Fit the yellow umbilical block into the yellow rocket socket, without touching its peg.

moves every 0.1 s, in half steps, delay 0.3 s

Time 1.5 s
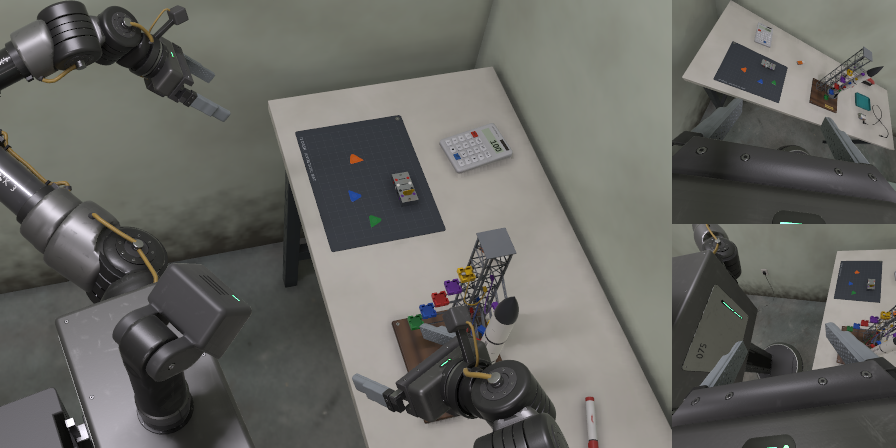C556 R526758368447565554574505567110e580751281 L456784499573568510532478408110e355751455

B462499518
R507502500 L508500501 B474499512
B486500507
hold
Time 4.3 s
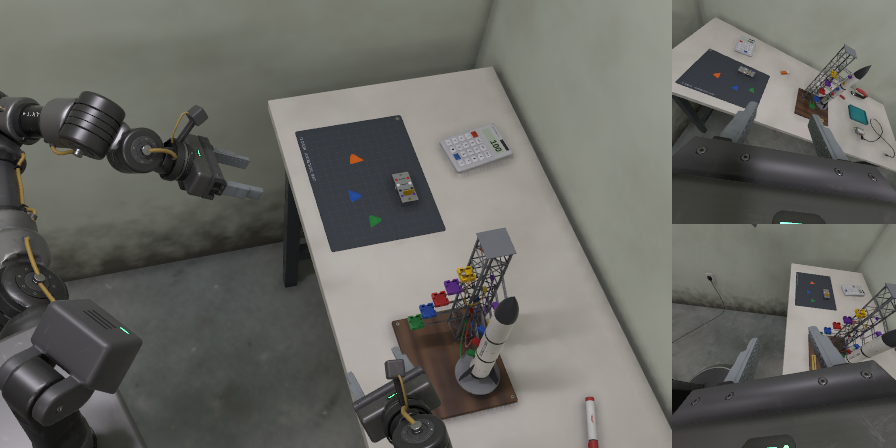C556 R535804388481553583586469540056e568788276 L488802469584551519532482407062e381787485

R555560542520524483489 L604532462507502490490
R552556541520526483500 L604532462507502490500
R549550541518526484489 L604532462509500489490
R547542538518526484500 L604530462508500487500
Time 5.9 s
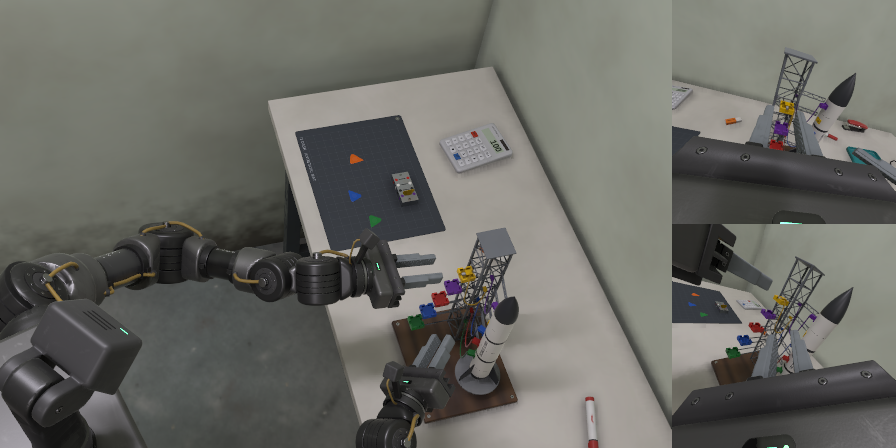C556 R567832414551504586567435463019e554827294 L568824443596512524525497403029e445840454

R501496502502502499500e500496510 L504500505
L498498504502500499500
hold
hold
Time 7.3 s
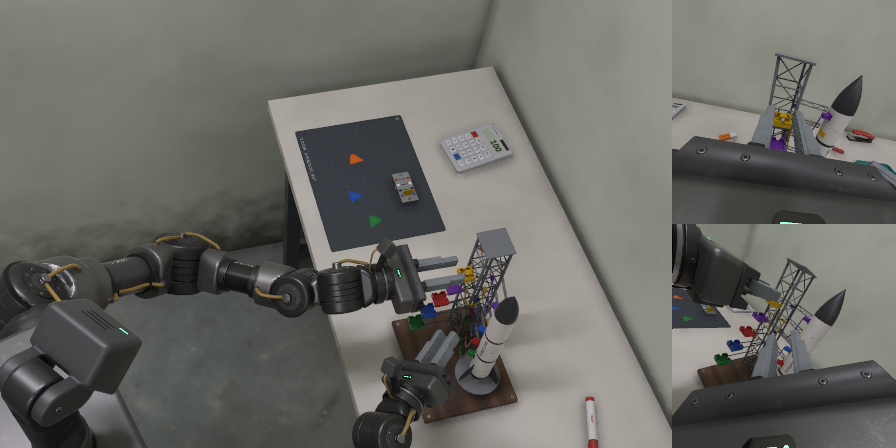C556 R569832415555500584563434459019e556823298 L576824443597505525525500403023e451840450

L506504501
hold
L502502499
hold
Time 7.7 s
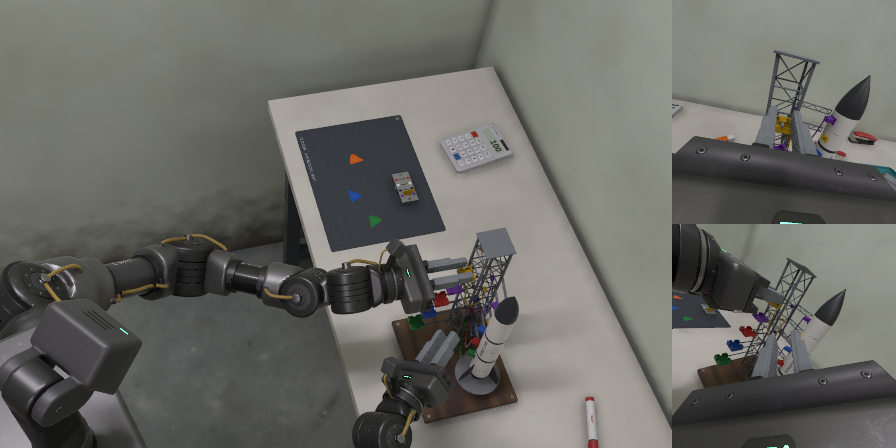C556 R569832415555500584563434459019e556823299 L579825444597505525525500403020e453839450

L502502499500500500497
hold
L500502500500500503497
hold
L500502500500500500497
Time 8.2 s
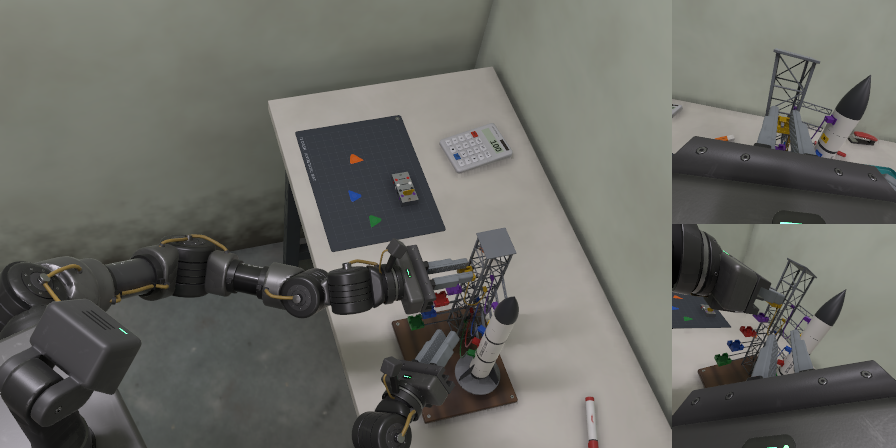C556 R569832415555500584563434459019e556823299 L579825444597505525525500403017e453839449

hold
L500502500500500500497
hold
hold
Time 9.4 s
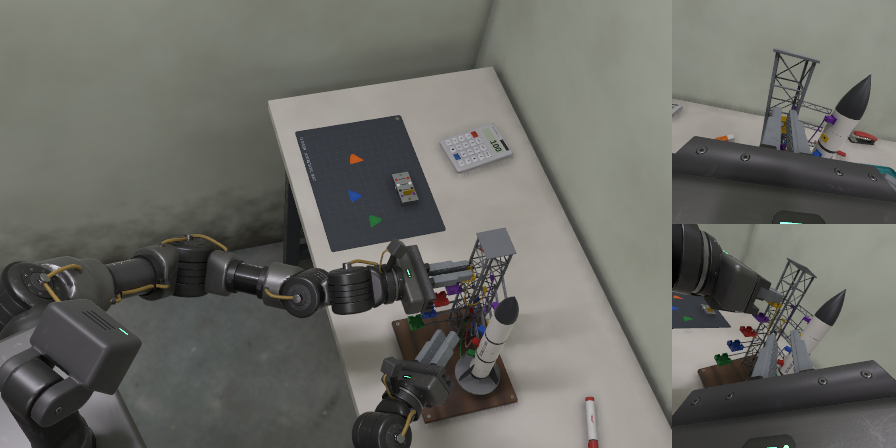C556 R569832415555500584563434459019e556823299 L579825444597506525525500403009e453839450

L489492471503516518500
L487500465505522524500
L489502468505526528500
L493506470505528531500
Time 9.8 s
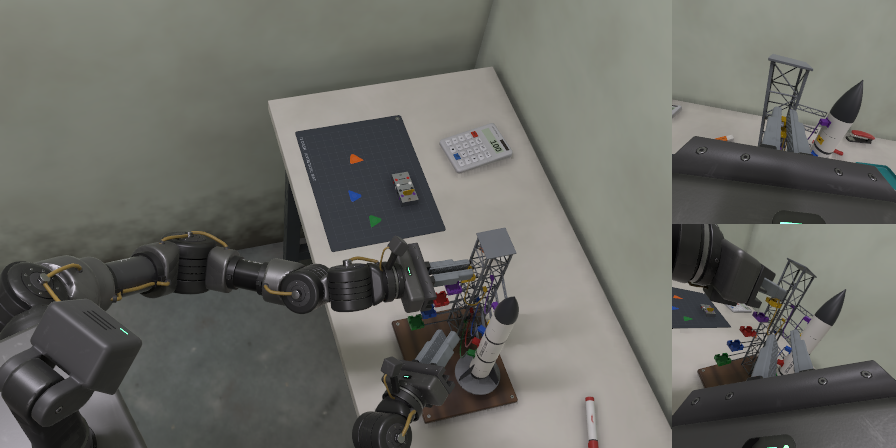C556 R569832415555500584563434459019e556823299 L578823441597509522522501402009e453837452

L494506475505528531500
L495506476505526531500
L495506479505526531500
L498506480503528532500
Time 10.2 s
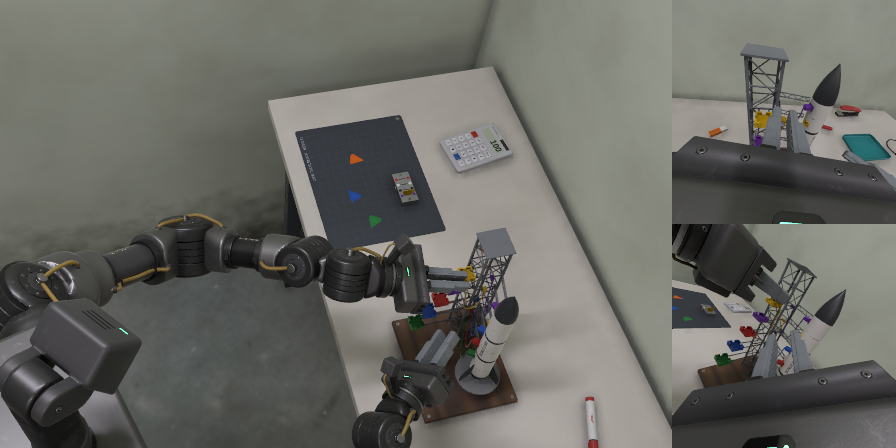C556 R569832415555500584563434459019e556823299 L576823435596526507505507400009e454829457

L496508481503528532500
L499508481503528532500
L497508482505526531500
L497506482505526531500
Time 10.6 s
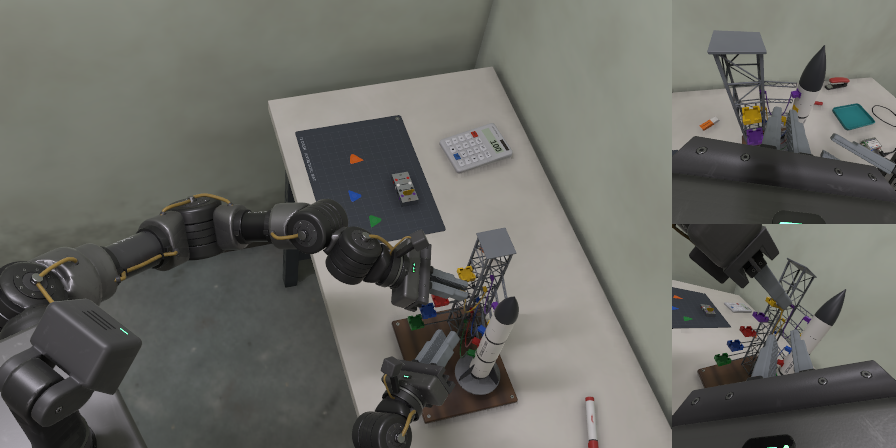C556 R569832415555500584563434459019e556823299 L576825431589545491485509402009e461818460

R500500500 L497506482505528531500
R504500505e503492508 L499506481505528531500
R508500511e507484513 L498506484505526531500
R512498516e509478516 L498506487504522526500e545424470
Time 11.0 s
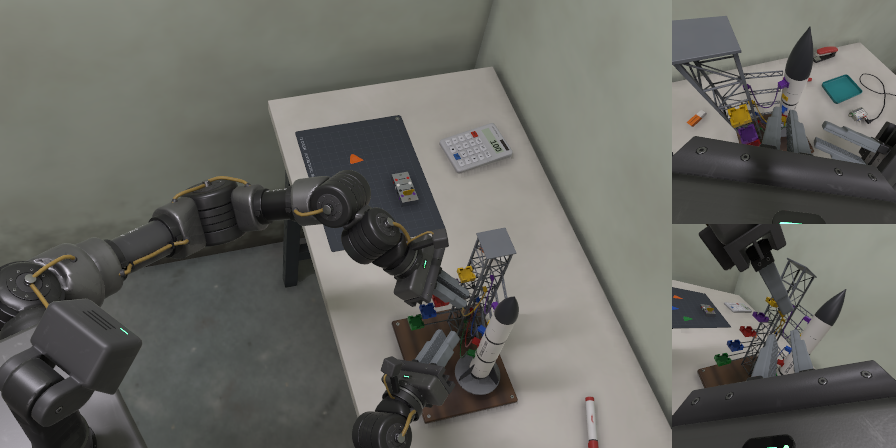C556 R569832415555500584563434459019e556823299 L575826428575562478466507406009e470805458

R513498518e507478517 L499502491504518522500e536432471
R511498515 L499502496502512513500e526450478
R505498511501498502500 L499500496501508509500
L499500498501504504500
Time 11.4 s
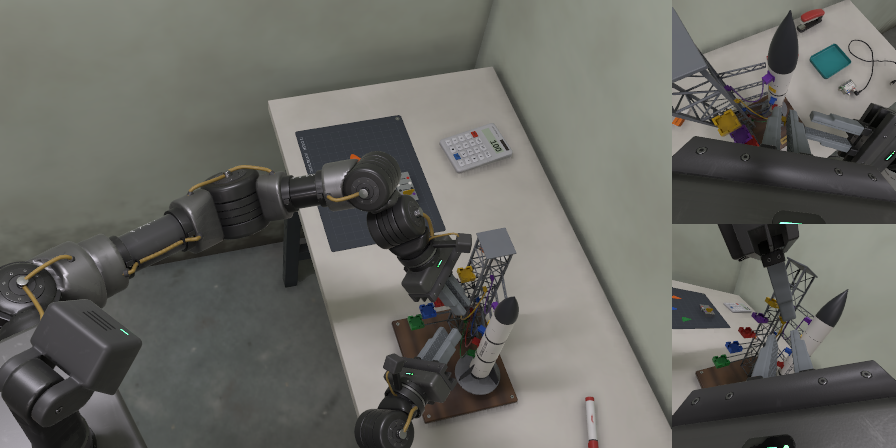C556 R570832418555500584563434459019e557820301 L575828425557576468450502413009e479791453

L499500498
hold
hold
hold
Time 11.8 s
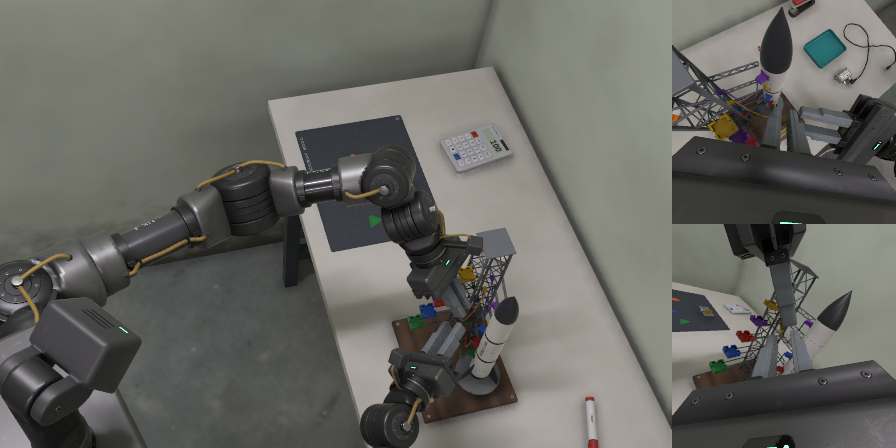C556 R572832420554500584564435459019e557818302 L575828424551579466446499416009e481786450

R505500506498500501500
R511500515
R515500521
R516502523
R514500522498500501500
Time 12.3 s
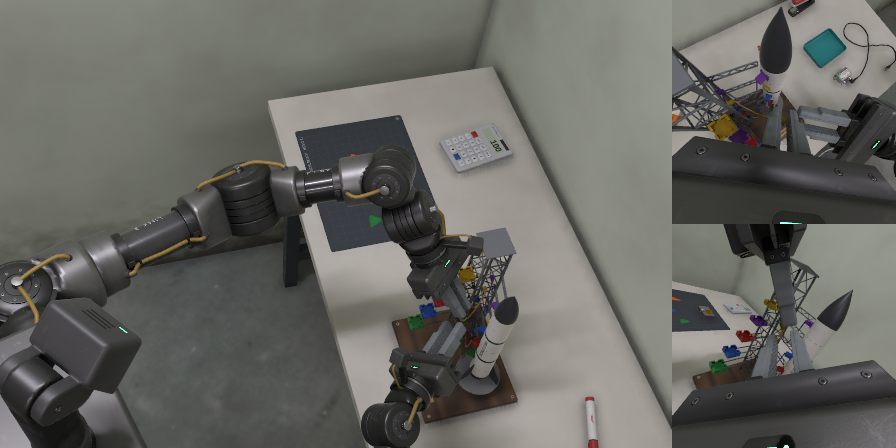C556 R573831421554501584564435459019e557818303 L575828424551579466446499416009e481786450

R510498517
R504498509
R501498504
R500498503
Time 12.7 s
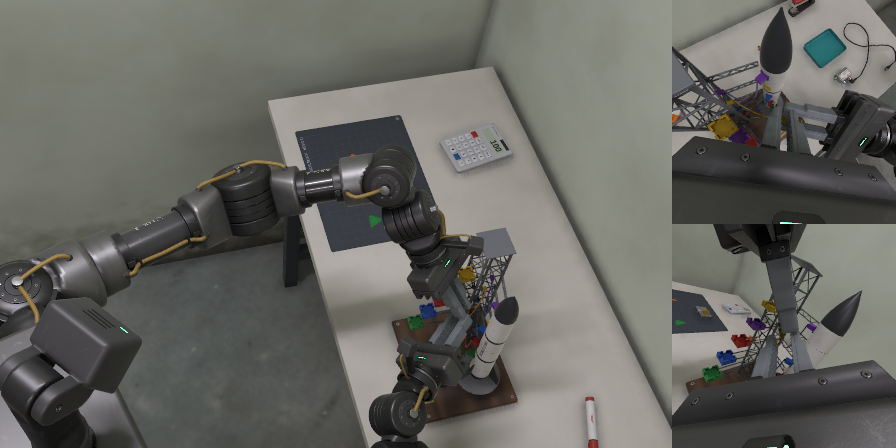C556 R575832425554502584565435460019e557817306 L575828424551579466446499416009e481786450

hold
hold
R500500500500500500494
hold
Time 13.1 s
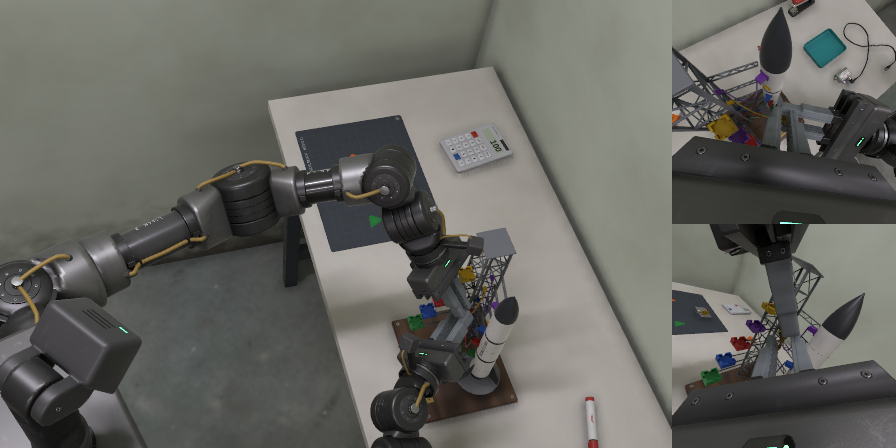C556 R575831426554502584565435460019e556817307 L575828424551579466446499416009e481786450

hold
R500500500500500500496
hold
R499500498500500500497
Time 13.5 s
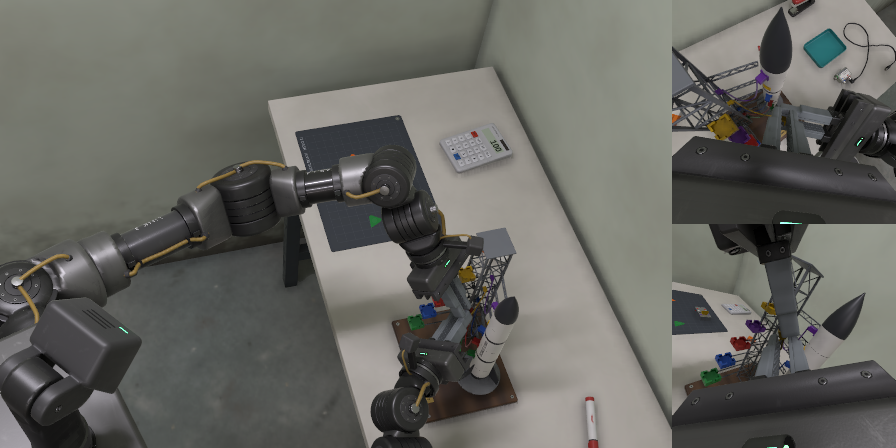C556 R576831426554502584565435460013e556817307 L575828424551579466446499416009e481786450

hold
hold
hold
hold
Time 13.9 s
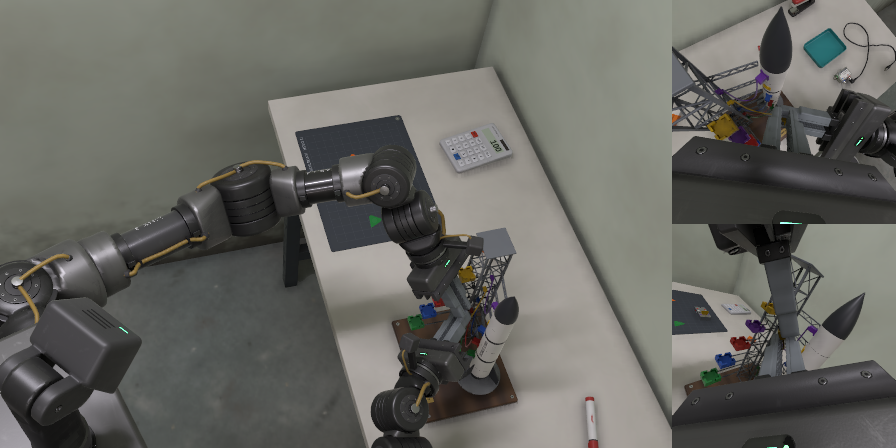C556 R576832426554502584565435460007e556817307 L575828424551579466446499416009e481786450

hold
hold
L500498500500500500511
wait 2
R500498500 L500500500
hold
L495492504
R500500500 L490484507e492482516
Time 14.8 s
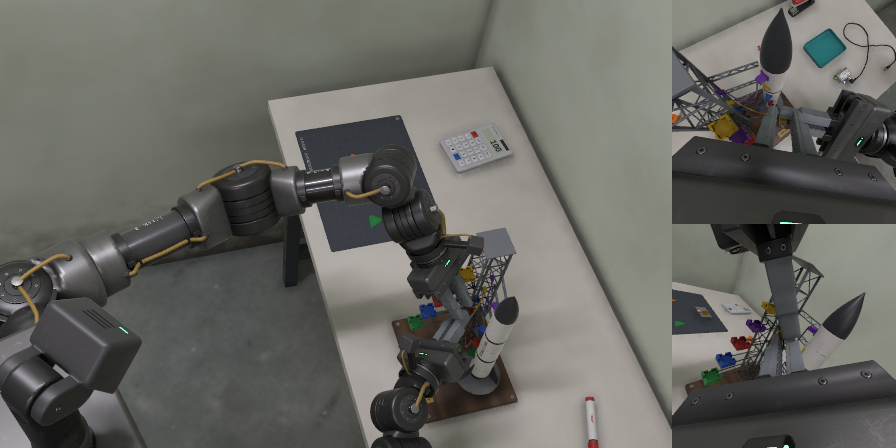C556 R575831426554502584565435460007e556817306 L575828424551579466446499416020e481786450

L482470513e482474526
L475464516e481468531
R501498502506500505500 L471456518e476466532
R501500502514502512500 L471458518e475464530
R504504502520504520500 L476464515e477466526
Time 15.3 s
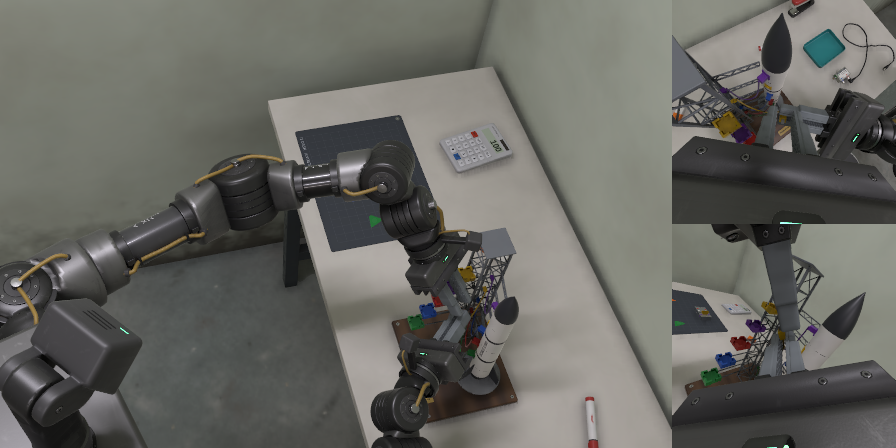C556 R576832426554502584565435460007e557817306 L573824426551579466446499416020e479782454

R504504502524504527500 L481472511e481468518
R507502503528504529500 L487480509e487472512
R505504504528504529500 L492486506e490482510
R507502503528504529500 L495494504
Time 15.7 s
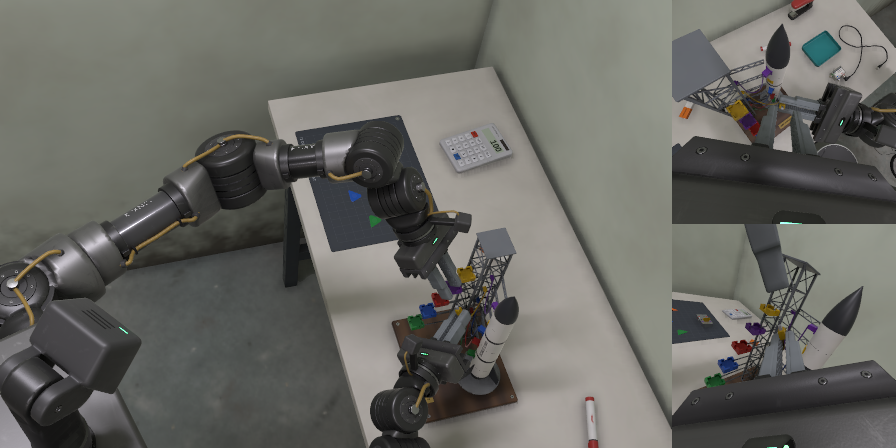C556 R576832426556499583570446453007e554821307 L568816429552579467446500416020e474776459

R505500504528504529500
R505504504528504529500
R506502505528504529500
R507504503528504529500
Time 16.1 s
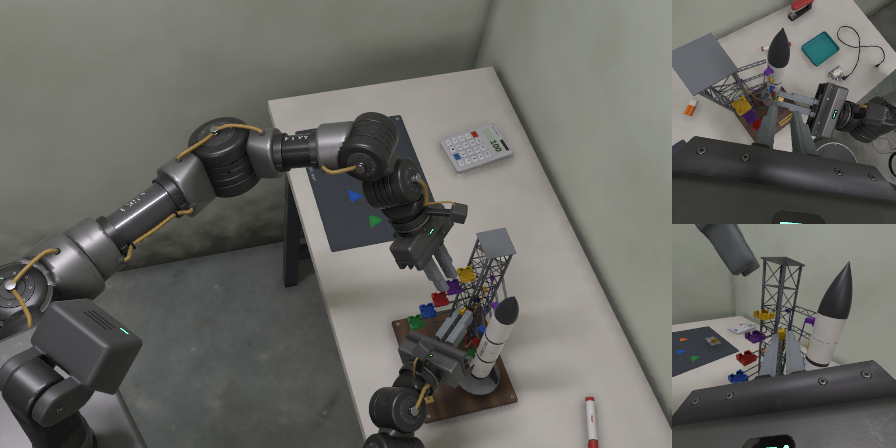C556 R577832427558495581577471443007e551827309 L566814430551579466446499416020e472773461

R505502504528504529500
R507504503528504529500
R507500503529504531500
R505504504528504529500
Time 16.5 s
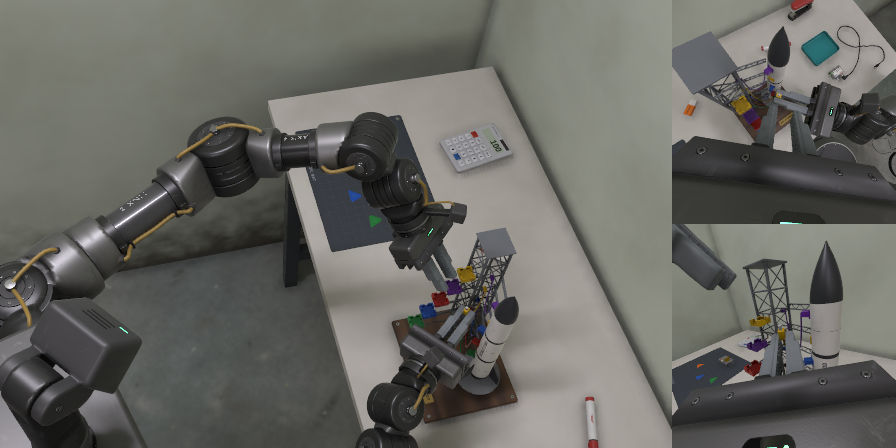C556 R579833428561492579579498438007e546832311 L566814430551579466446499416020e472773461

R505502504528504529500
R505504504528504529500
R507502503529504531500
R507504503528504529500
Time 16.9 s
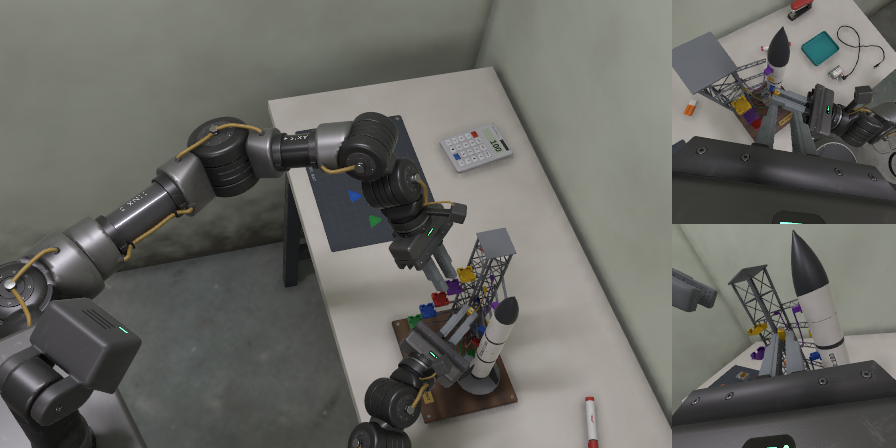C556 R580833428565490575575525439007e541836314 L566814430551579466446499416020e472773461

R505502504528504529500
R507504503527504530500e483514517
R505502504527504530500
R507502503528506529500 L500498500
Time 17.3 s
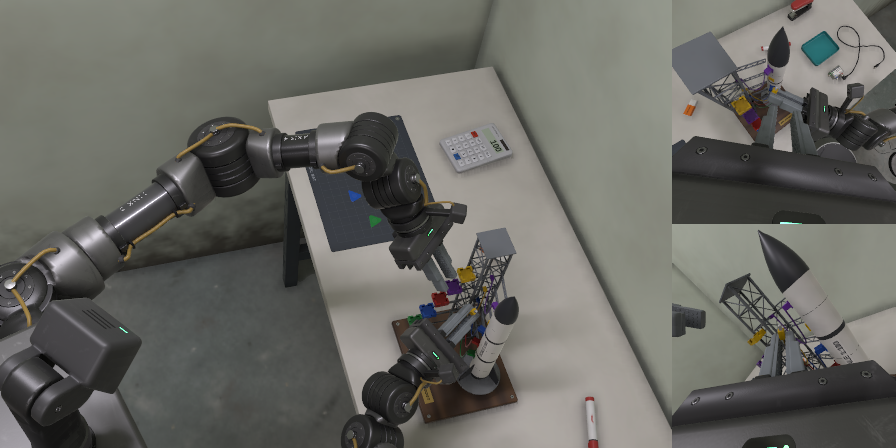C556 R581834429569490572566551444007e536840317 L566814430551579466446499416020e473773461

R505502504528504529500
R505504504528504529500
R507502503528504529500
R505504504528504529500
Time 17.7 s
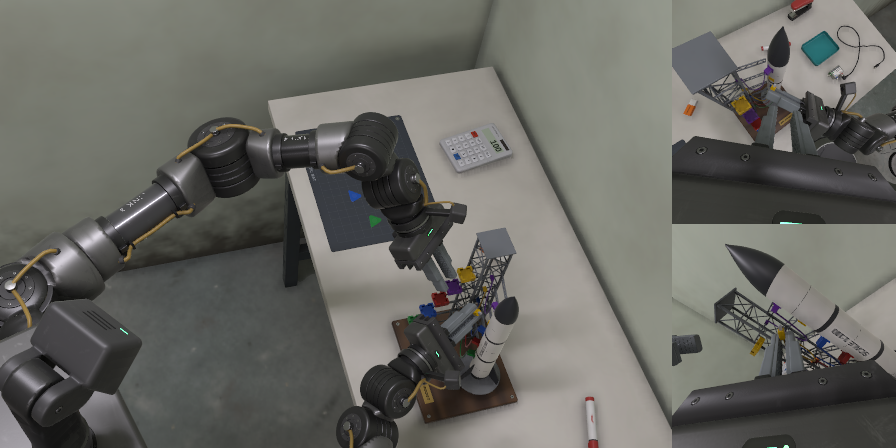C556 R582835430573491568551573454007e532843320 L566814430551579466446499416020e473773461

R507504503527504530500
R505502504527504530500
R507502503529504531500
R505504504529504531500
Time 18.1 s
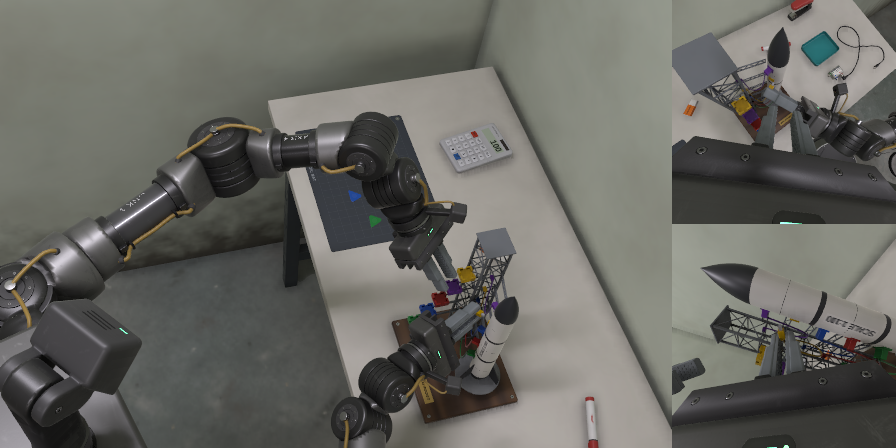C556 R584835431576493565534589469007e528845323 L566814430551579466446499416020e473773461

R507504503528504529500
R504502502523504525500
R503502500518504519500
R501500502512502513500
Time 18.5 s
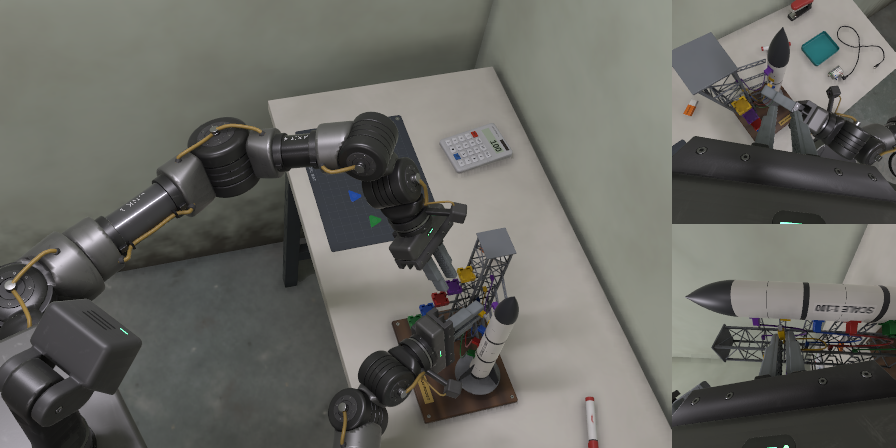C556 R585836431579498562514598486007e523846327 L566814430551579466446499416020e473773461

R501500502510502510500
hold
hold
hold
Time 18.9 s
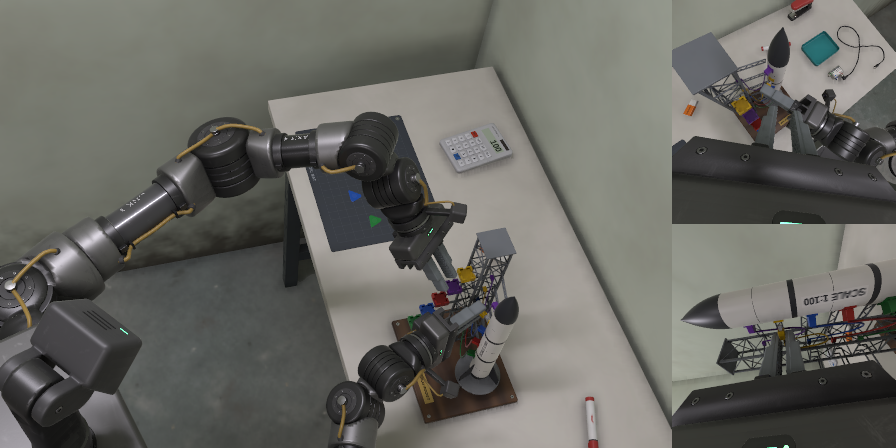C556 R586836432580500560501600498007e521847328 L566814430551579466446499416020e473773461

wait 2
R502498499500498500500
R505498496502496499500
R506498495
R505498494
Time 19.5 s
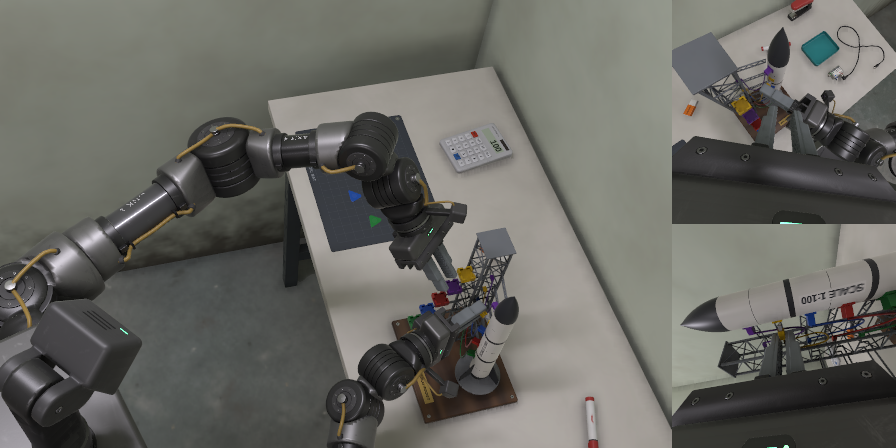C556 R586836432580501560500600499007e521847328 L566814430551579466446499416020e473773461

R504498495
R504500495
R506498491
R506498491
